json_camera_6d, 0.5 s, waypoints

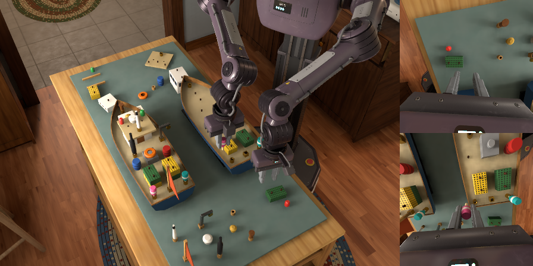R 73 30 1257, 1 66 75, 91 -31 26, 19. L 207 135 1224, 1 67 75, -97 20 -17, 29. Base. Camera 1135, -1 -66 -75
{"right": {"position": [0.073, 0.030, 1.257], "rotation": [-0.408, -0.681, 0.608, 0.913, -0.313, 0.261], "gripper": 0.019}, "left": {"position": [0.207, 0.135, 1.224], "rotation": [0.256, 0.721, -0.644, -0.967, 0.195, -0.165], "gripper": 0.029}, "base": [0.000, 0.000, 0.000]}

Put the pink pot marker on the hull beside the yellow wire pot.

{"right": {"position": [0.073, 0.031, 1.257], "rotation": [-0.408, -0.681, 0.608, 0.913, -0.314, 0.262], "gripper": 0.010}, "left": {"position": [0.207, 0.136, 1.224], "rotation": [0.256, 0.721, -0.644, -0.967, 0.195, -0.166], "gripper": 0.029}, "base": [-0.012, -0.027, 0.094]}
